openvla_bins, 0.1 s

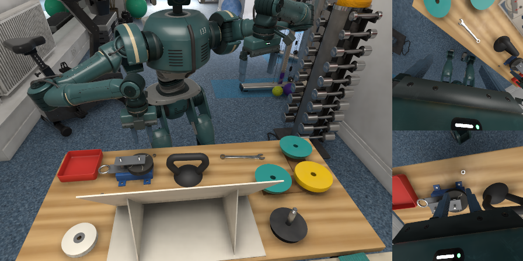R -183 31 817, 1 78 63, 98 -12 14, 38. L 200 -189 775, 0 78 63, -87 31 -38, 110. Base. Camera 655, 0 -77 -63

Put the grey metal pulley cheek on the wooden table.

123 131 123 127 162 156 102 128 128 128 128 128 128 255 128 128 128
